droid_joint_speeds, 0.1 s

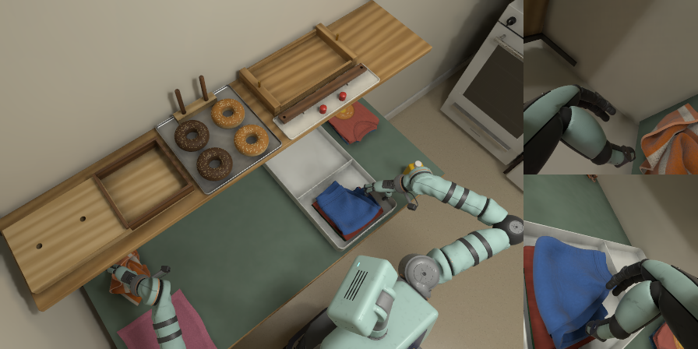R joints 117 133 -102 132 127 -57 -2, 390 -373 141, 4 3 -100, 83 56 5, 49, tips 13 8 104, 18 70 105, 3 71 105. L joints 60 70 -23 83 48 -73 72, 703 490 170, 41 23 -88, -78 -41 -47, 49, tips 12 -8 104, 18 -70 106, 3 -70 105. Torso joints 144. Base. Camera 187 306 1473, 36 -27 -89, -62 -79 -1

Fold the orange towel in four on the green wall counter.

[0.00, 0.00, 0.01, 0.01, 0.00, 0.00, 0.01, 0.38, 0.000, 0.000, 0.000, 0.000, 0.000, 0.000, 0.000, 0.000, 0.000, -0.14, 0.14, 0.05, 0.08, 0.35, -0.02, -0.15, 0.38, 0.000, 0.000, 0.000, 0.000, 0.000, 0.000, 0.000, 0.000, 0.000, 0.000, 0.000, 0.000, 0.00]
